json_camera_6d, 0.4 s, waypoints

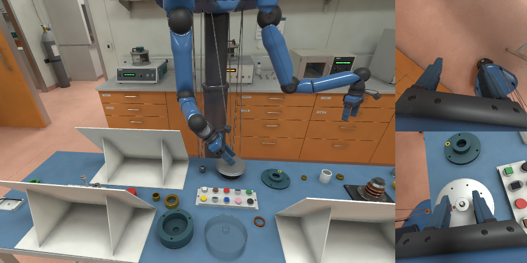R 150 116 890, 68 68 28, -16 51 -85, 44. L 825 -83 1106, 10 87 48, -87 31 -39, 70. Base. Camera 647, -3 -86 -51
{"right": {"position": [0.150, 0.116, 0.890], "rotation": [0.714, -0.531, -0.457, -0.164, 0.508, -0.846], "gripper": 0.044}, "left": {"position": [0.825, -0.083, 1.106], "rotation": [0.490, 0.376, -0.787, -0.866, 0.310, -0.391], "gripper": 0.070}, "base": [0.000, 0.000, 0.000]}

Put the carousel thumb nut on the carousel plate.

{"right": {"position": [0.102, 0.060, 0.826], "rotation": [0.759, -0.492, -0.426, -0.235, 0.403, -0.884], "gripper": 0.044}, "left": {"position": [0.748, -0.001, 1.011], "rotation": [0.102, 0.481, -0.871, -0.993, 0.108, -0.057], "gripper": 0.070}, "base": [0.000, 0.000, 0.000]}
